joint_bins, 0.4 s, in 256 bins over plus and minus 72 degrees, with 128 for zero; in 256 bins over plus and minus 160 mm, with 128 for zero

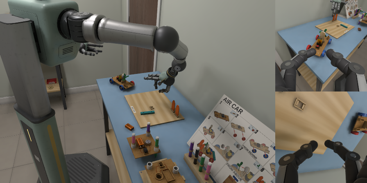R joints 93 77 -120 94 -49 26 18, 462 -398 116, 7 51 -86, -6 86 50, 13, tips 0 -16 145, 23 102 129, 0 15 146, -23 101 131. L joints 25 68 -49 103 -31 40 129, 478 180 200, 16 -95 -26, -99 -17 0, 19, tips 0 19 145, 23 -103 129, 0 -18 147, -23 -103 129. Torso joints 835. Base. Camera -479 -930 743, 69 51 -52, 60 -80 2

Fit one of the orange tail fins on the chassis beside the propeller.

138 125 123 123 108 112 77 27 128 128 128 128 128 128 128 128 128 128 128 128 128 128 128 128 128 128 128 39 128 128 128 128 128 128 128 128 128 128 128 128 128 128 128 128
